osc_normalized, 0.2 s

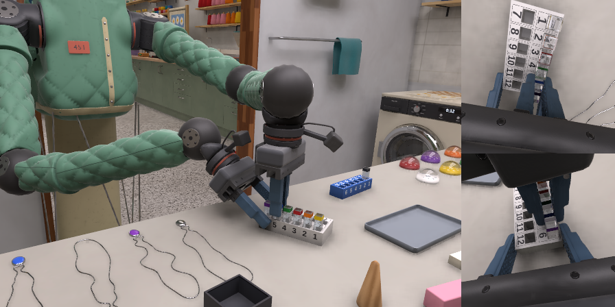R 1012 106 20, 74 35 -58, 43 -90 0, 61. L 1039 96 46, 0 0 -100, 43 -90 0, 11. Camera 1498 -316 322, -80 53 -28, 55 84 3

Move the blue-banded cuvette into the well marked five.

[0.000, 0.000, 0.000, 0.000, 0.000, 0.000, 0.06, 0.002, 0.002, -0.003, -0.005, 0.003, 0.000, 0.52]
